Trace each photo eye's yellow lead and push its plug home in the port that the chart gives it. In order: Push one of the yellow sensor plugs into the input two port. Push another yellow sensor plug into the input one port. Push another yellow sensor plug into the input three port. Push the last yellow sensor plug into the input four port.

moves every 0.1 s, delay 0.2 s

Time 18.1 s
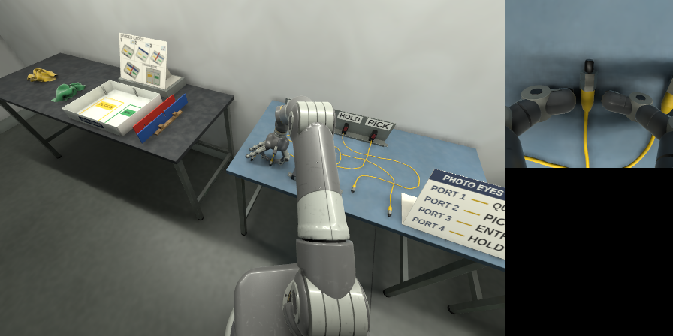C550 R525707434484598492405487530025t500475657i530622659m500523660r470623659e537584357

hold
Rt500504502i500503497m500495500r500502498
Rt500504501
Rm500495500
Rt500503501i500503497m500495500
Rm500495500
Rt500502501m500495500
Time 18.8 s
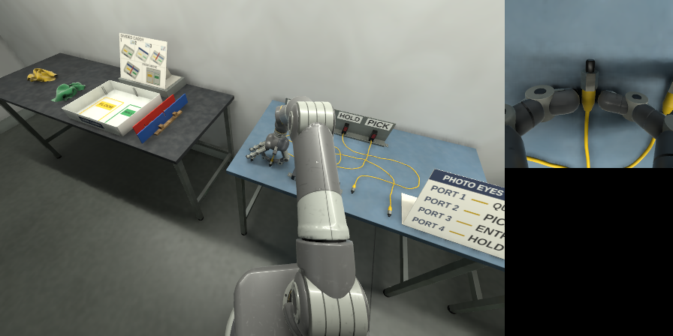C550 R526707434484598492405487530016t500479657i530621660m500518660r470622659e537584357

Rt500503501m500495500
Rt500503501m500495500
Rt500501500m500496498r500502498
Rt500505496i500500499m500488492r500499500
Rt500510494i500497503m500481487r500496504
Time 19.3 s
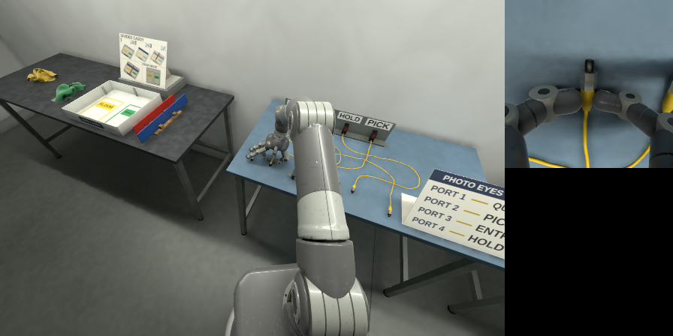C550 R526707434484598492405487529008t500482658i530621660m500513661r470622660e537584357

Rt500511494i500494505m500480487r500493505
R500500500t500510496i500494504m500483491r500494504
R500497500t500508497m500486493r500494504
R500493500t500506498i500498501m500489495r500493505
R500490500i500496502m500490494
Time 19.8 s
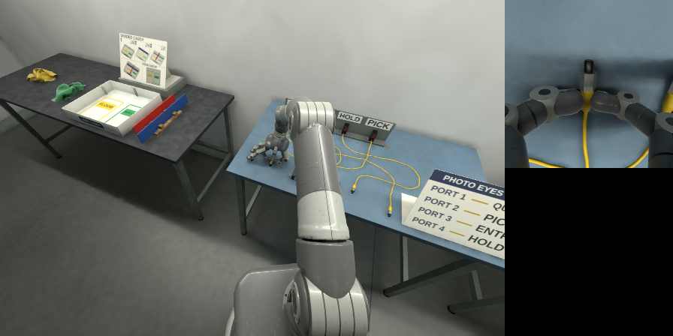C550 R525707433484598492405487529006t500483657i530612667m500512660r470612667e537584357

R500488500
R500487500t500506497i500496502m500490494r500500499
R500489500
hold
R500499500r500501500
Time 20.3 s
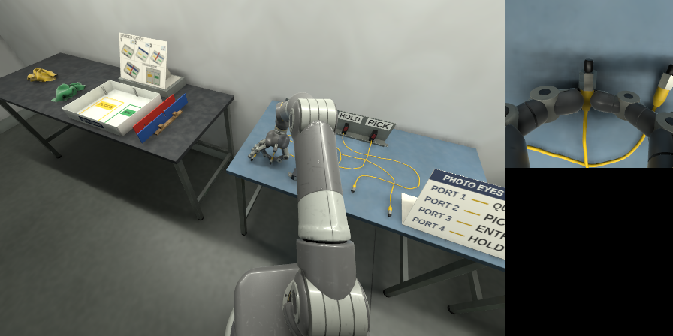C550 R525700434484598492405487529006t500482657i530607670m500512660r470607670e537580355

R500500500
hold
hold
R502491498505500499500
R504482496510499498500
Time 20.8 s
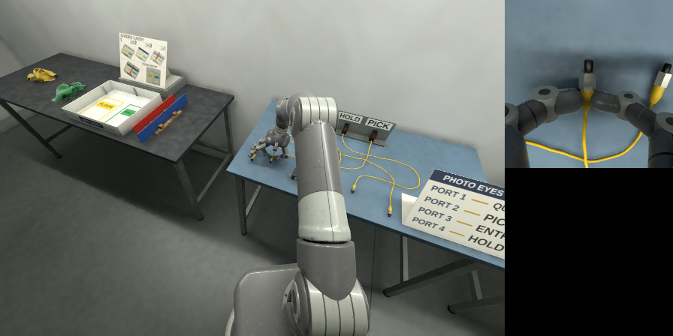C550 R525700433484598492405487529006t500482657i530607670m500512660r470609669e537580355

R506475493514499497500
R509475490516499496500
R510478488517499496500
R511481487517498496500
R512485486517498496500
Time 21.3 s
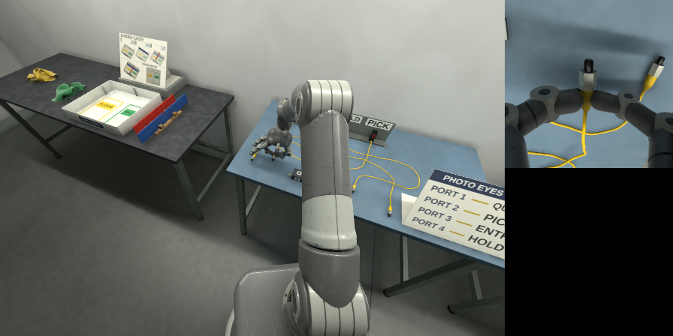C550 R529689430489598518404485524006t500482657i530607670m500512660r470608670e538558342

R512488485518499496500
R512490485518499496500
R514491485517498495500
R514494485517498496500
R515495486518499496500
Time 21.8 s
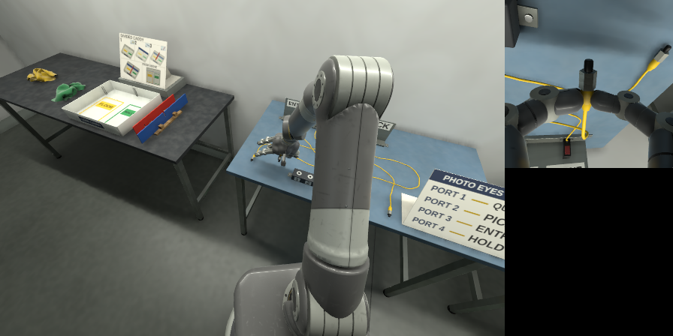C550 R536682423496587549402486516006t500482657i530607670m500512660r470608670e542544328

R515496486518499496500e519497493
R514497486518498496500
R516499486518498496500
R516500487518498496500
R517500488518498496500
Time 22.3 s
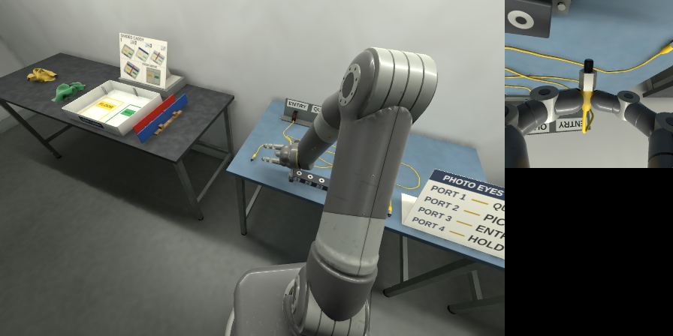C550 R544680416500569572401489510006t500482657i530607670m500512660r470608670e552543325

R518500488519499496500
R519501489519499496500
R520503489518498495500
R522504489519498495500
R524506489519499496500
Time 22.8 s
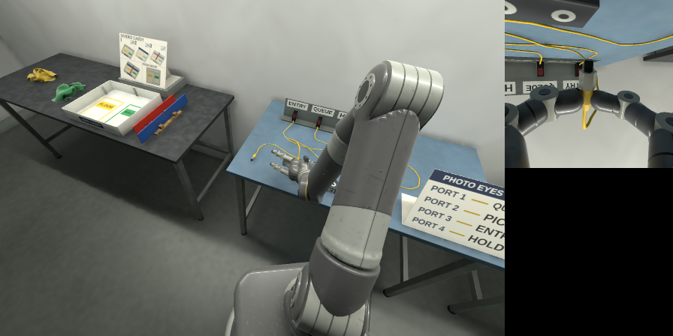C550 R553679409501542591400493505006t500482657i530607670m500512660r470608670e565554334

R526511490519498496500
R526516491518498496500
R520518493512499497500
R513517496506500499500
R506511498
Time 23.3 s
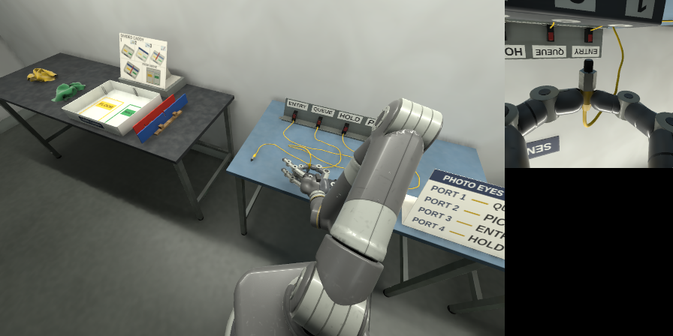C550 R566683404501511599400500501006t500482657i530607670m500512660r470608670e587581340

R502505499501500500500
hold
hold
R500501501501499500500t500506496m500491495r500501499
R500503500502498499500
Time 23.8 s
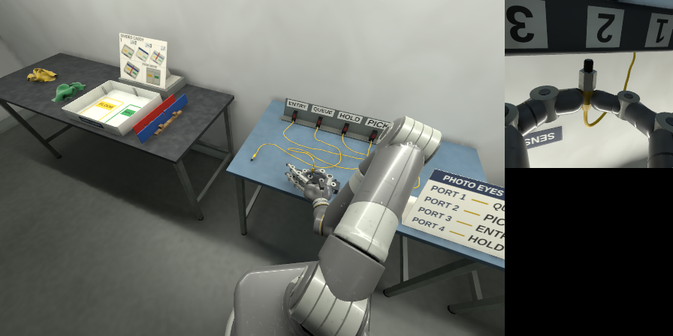C550 R569687403501508600400500501006t500482657i530607670m500512660r470608670e590585341

R500505500
R500505500500500500500t500507496m500490495r500499500
R500504500
R500505500t500508496m500488495r500498501
R500505500i500496502m500488494r500496503
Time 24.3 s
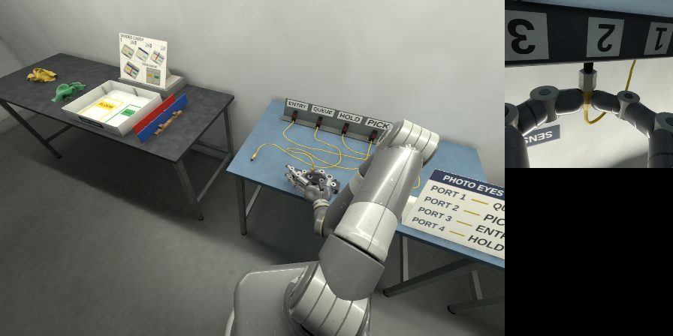C550 R569689403499506600400501499006t500483657i530607670m500512660r470608669e591589341

R500504500t500507496i500493504m500490495r500493504
R500503499t500508495i500493504m500488494r500492505
Rt500510494i500494504m500486492r500494503
Ri500495503m500485492r500495502
Rt500512494m500484491r500497501
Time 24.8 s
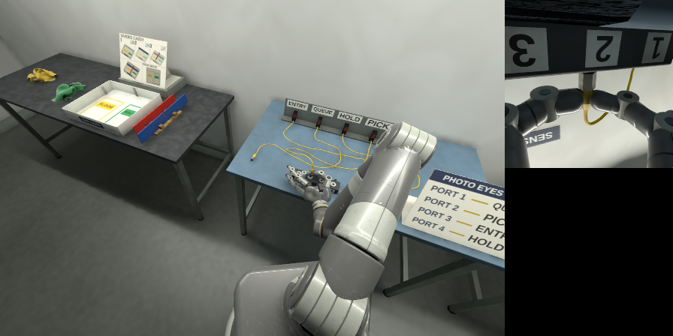C550 R569690403499506600400501499005t500482657i530600674m500511660r470600674e591590342

Rt500512493i500499500m500483490r500499500
Ri500501499m500482490r500502499
Rt500513492m500481489
R500503499
R500504499t500514492m500480488
R500506499t500514491i500499501m500480487r500499501
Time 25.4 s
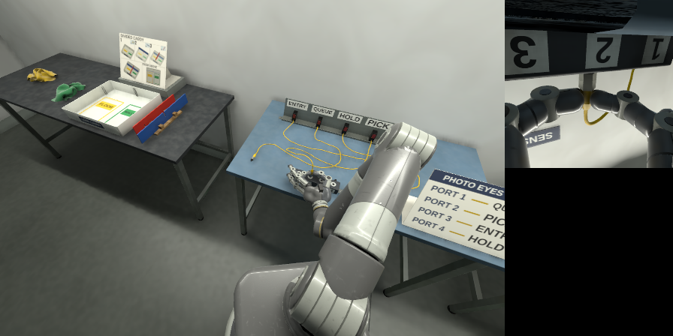C550 R569690403499506600400501499005t500483658i530598674m500511661r470598674e592591342

R500508499
R500509499t500515490i500498501m500478486r500497501
R501509499
Ri500497501r500498501
hold
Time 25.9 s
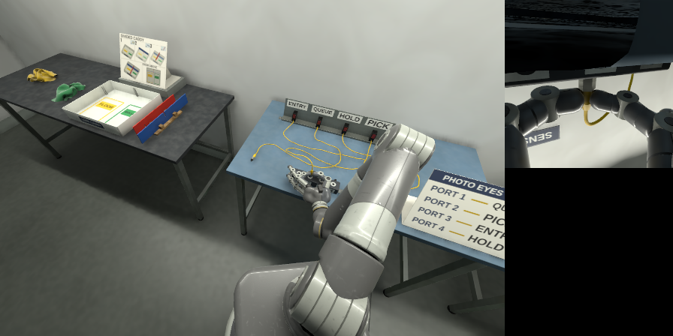C550 R568692403499505600400502499005t500483658i530597675m500511661r470596675e592593343

hold
R500502499
R500500499
R500499499
R500498499
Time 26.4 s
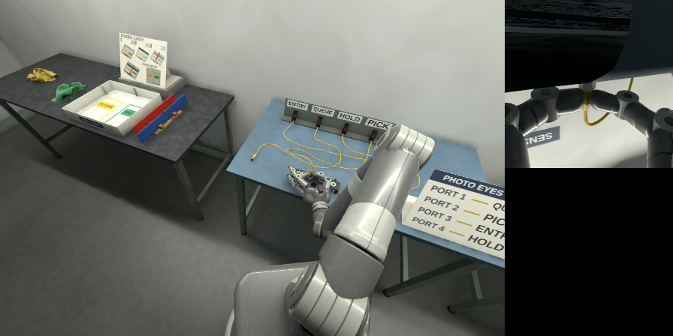C550 R569692403499506600400501499005t500483658i530595676m500511661r470595676e592592342

Rt500513491m500480488r500499500
Rt500515490m500478486
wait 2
Rt500508496m500488494
Rt500499500m500499500
Rt500498500m500501500
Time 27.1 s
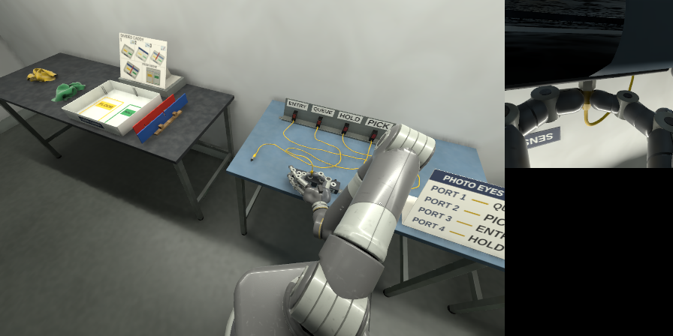C550 R569692403499506600400501499005t500483658i530595676m500511661r470594676e592592342

Rt500497500m500503500
Rt500496500m500504500
Rt500495500i500508496m500508500r500509496
Rt500498500i500516491m500506499r500519490
R500500500t500501500i500517491m500503499r500520489
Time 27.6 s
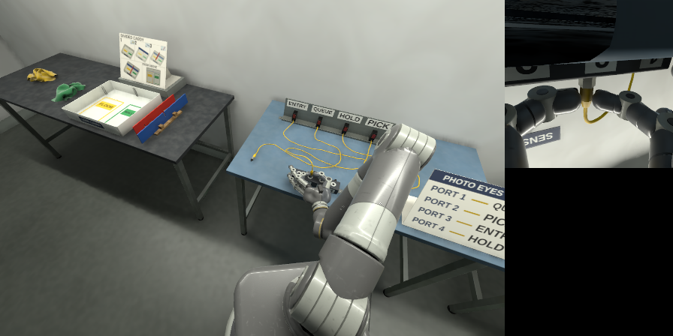C550 R569691403499506600400501499014t500479658i530596675m500516661r470596676e592592342

Ri500516490r500516489
Ri500513490r500511491
Ri500511491r500505496
Rr500506495
Ri500505496
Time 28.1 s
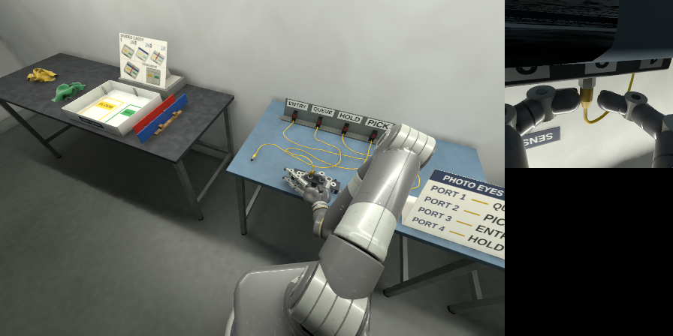C550 R569691403499506600400501499016t500479658i530620661m500519660r470616664e592592342

Rr500505496
Rr500505496
R500499497r500505496
R500498491
R499495485499500500500t500497500m500503500r500502498
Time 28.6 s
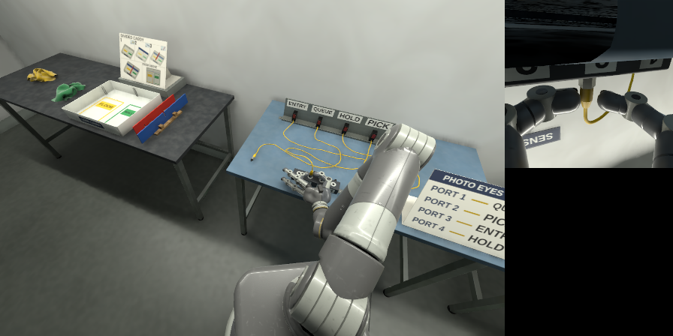C550 R568691402499506600400501499016t500479658i530625657m500519660r470623659e592592342

R496489481496501501500
R490483487492502502500e493467490
R481478499489502503500e477451491
R476476507487503504500e460441492
R473479511485503504500e449438489
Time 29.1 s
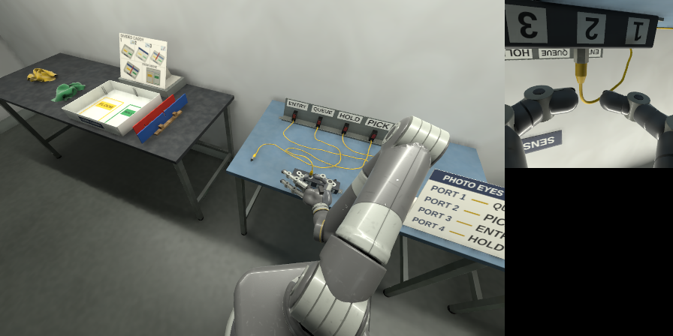C550 R564684396501517599400498501022t500477658i530625657m500522660r470625657e588578338

R472485514483504505500e446442485
R472488516483505505500e447447479
R472491516482505505500e451455475
R473493517482505505500
R473494518482505506500
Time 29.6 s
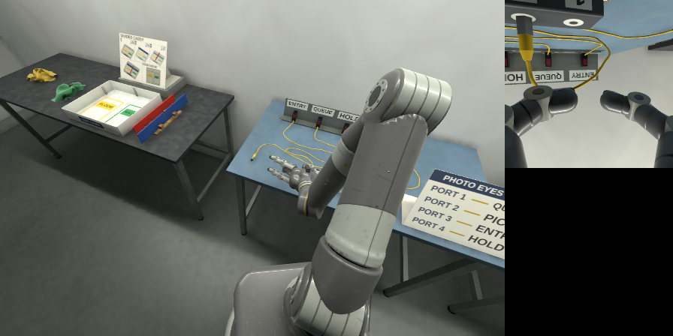C550 R550677403506545589401491511022t500476658i530625657m500522660r470625657e562549329

R474497519481505506500
R475499520480504506500
R477499519481503506500
R483499515486502505500
R489500510491502504500
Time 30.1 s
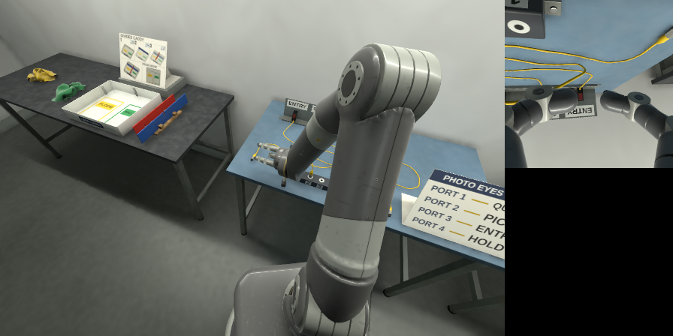C550 R536676414506573568403487523022t500476658i530625657m500522660r470625657e544539321

R493501507493502503500
R493501507493501502500
R492501508493501502500
R492501508493501502500
R492501508494501502500
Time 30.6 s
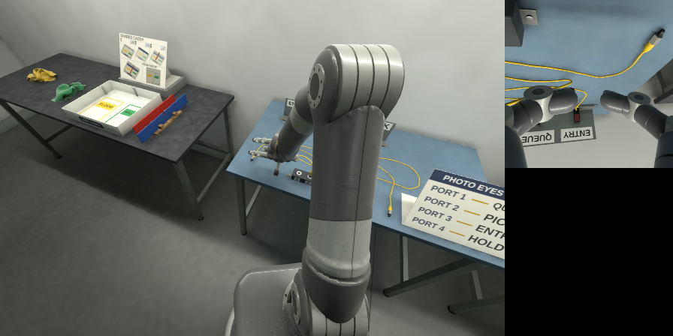C550 R530677419503583556405485527022t500476658i530625657m500522660r470625657e532539322

R491501511493501502500
R489501514491501503500
R485501516489501503500
R486503516488501503500e477520515
R486505517488501504500e492520520
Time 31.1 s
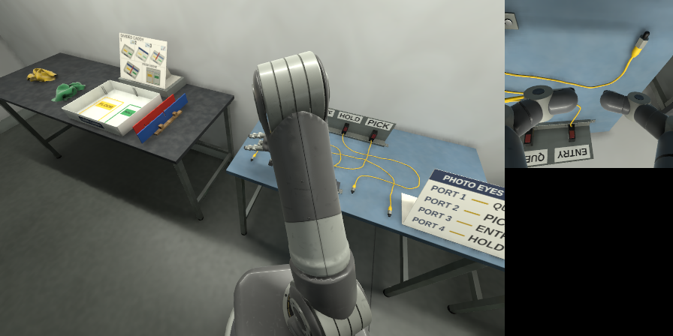C550 R524677425500590543406485531022t500476658i530625657m500522660r470625657e511546325

R485508521485501504500e498526527
R480511524483501505500e500536534
R479514525483502505500
R480517522485502505500
R481518520486501505500
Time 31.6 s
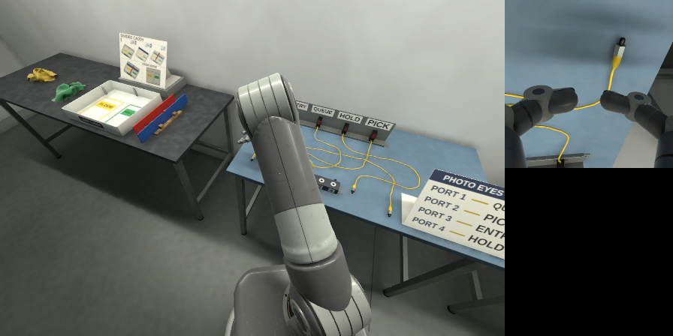C550 R513683437493599513408488538022t500476658i530625657m500522660r470625657e508563340

R482519518487501505500
R484519516490502504500
R487517512493502503500
R492509506496501502500
hold
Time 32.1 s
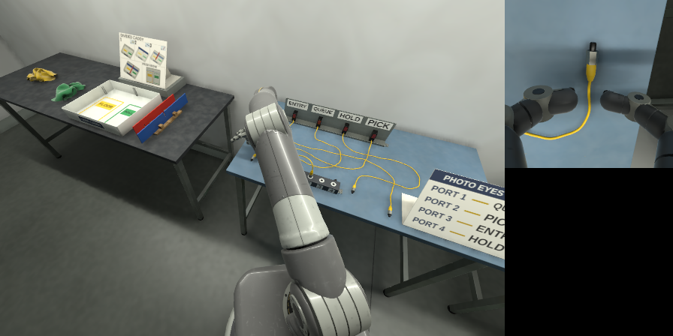C550 R505692444487599494410491542022t500476658i530625657m500522660r470625657e512590355

hold
hold
R499510496
R497519493
R496523493
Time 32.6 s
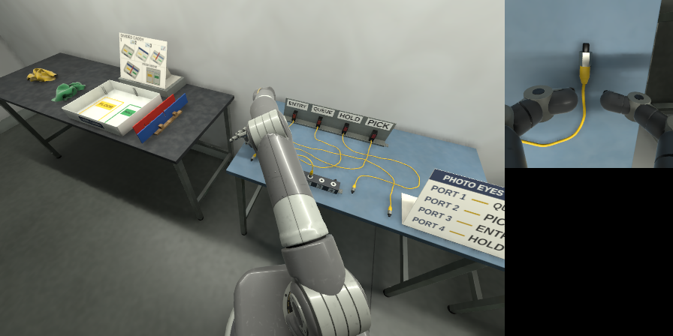C550 R504695444486599493410491542022t500476658i530625657m500522660r470625657e512592356

R498522496
R500518498
R500513499
R500508500
R500505500
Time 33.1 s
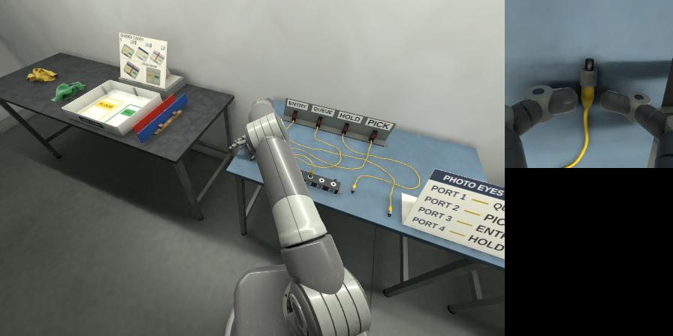C550 R503706442486599493410491542022t500476658i530625657m500522660r470625657e511596357

hold
R500501500
hold
Rt500506500m500495500
hold
Rm500495500
R500501500t500503500m500495499
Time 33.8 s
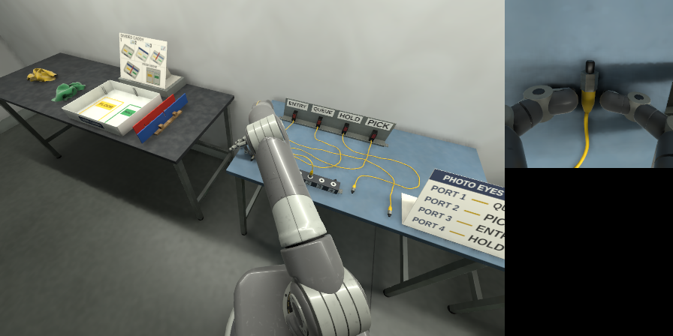C550 R503707442486599493410491542017t500479658i530625657m500520660r470625657e511596357

Rt500502501m500495500
Rt500499501m500499500
Rt500502498i500497503m500493496r500497503
Rt500508494i500493506m500485490r500493506
Rt500512492i500493506m500479486r500493506
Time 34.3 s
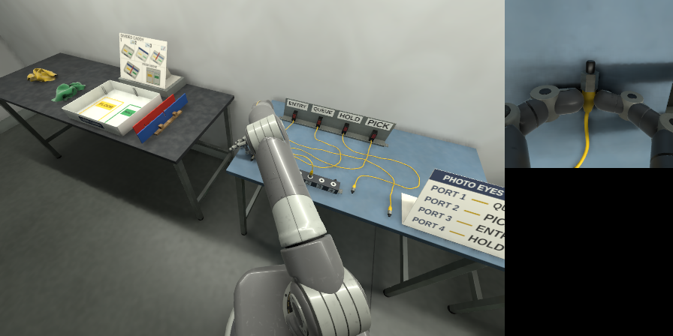C550 R503707442486599493410491542009t500482658i530625657m500515661r470625657e511596357

Rt500511493i500492506m500482489r500492506
R500498500t500511494i500492506m500482490r500492506
R500495500i500492506r500492506
R500492500i500492505r500492505
R500490500t500512494i500492505m500482490r500492505
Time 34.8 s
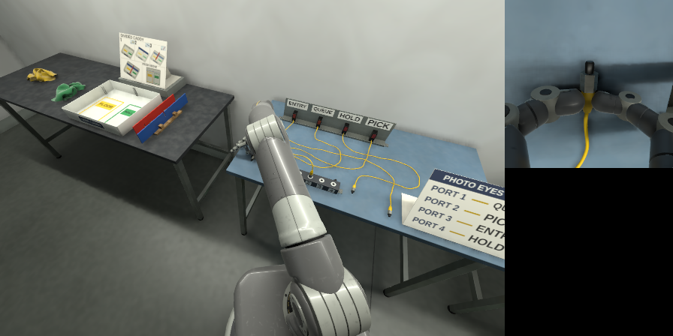C550 R503706442486599493410491542006t500484656i530614666m500513659r470614666e511596357

R500488500i500492505r500493504
R500486500i500492505m500481490r500492504
R500489499
Rt500512493m500480488r500494503
Rm500479487r500495503
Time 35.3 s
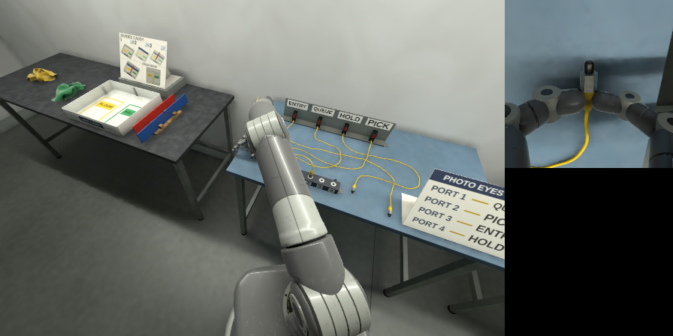C550 R503700442486599493410490542005t500484657i530601674m500512660r470601673e511592356

hold
hold
R503489498504501498500e490483491
R506479496509502495500
R508473491512502492500
